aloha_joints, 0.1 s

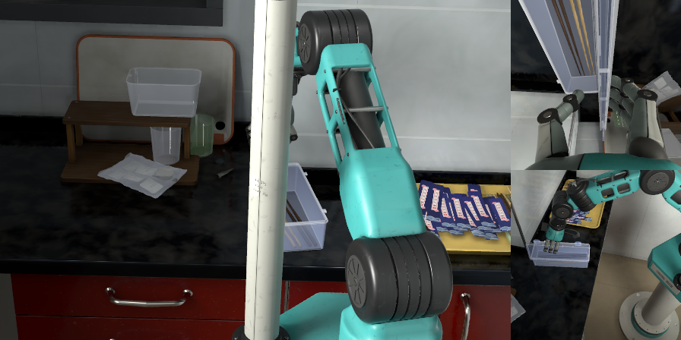R joints -59 49 73 0 41 -87, 359 562 157, 15 24 -96, -83 56 2, 33, tips 0 -24 122, 19 24 123, 0 24 123, -19 24 123. Camera -815 -529 924, 64 62 -45, 70 -71 3
[-1.028, 0.851, 1.280, 0.002, 0.720, -1.515, 0.32, 0.000, -0.024, 0.122, 0.019, 0.024, 0.123, 0.000, 0.024, 0.123, -0.019, 0.024, 0.123]

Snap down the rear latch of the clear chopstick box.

[-0.888, 0.871, 1.304, -0.256, 0.657, -1.445, 0.33, 0.000, -0.026, 0.122, 0.019, 0.025, 0.123, 0.000, 0.025, 0.123, -0.019, 0.024, 0.123]
